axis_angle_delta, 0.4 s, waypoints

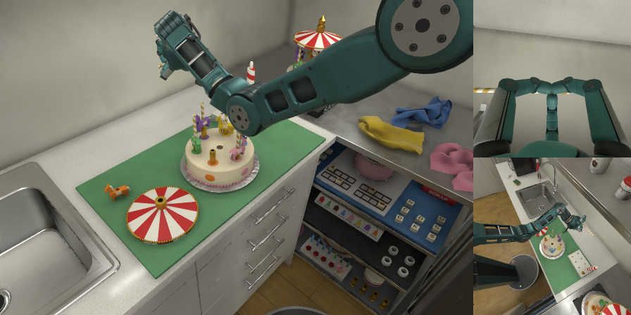R 740 -68 245, 79 -4 -62, 28 92 29, 4, tips 0 -8 137, 6 3 138, -14 8 137. Base. Camera -10 409 654, 52 -54 -66, -71 -70 2

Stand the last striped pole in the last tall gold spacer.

position: -1.6 9.5 5.1; rotation: 0.47 -0.73 -0.49 39.1; gripper: 0.0; thumb: 0.0 0.3 -0.2; index: -0.5 -0.4 -0.4; middle: 0.5 -0.3 -0.3
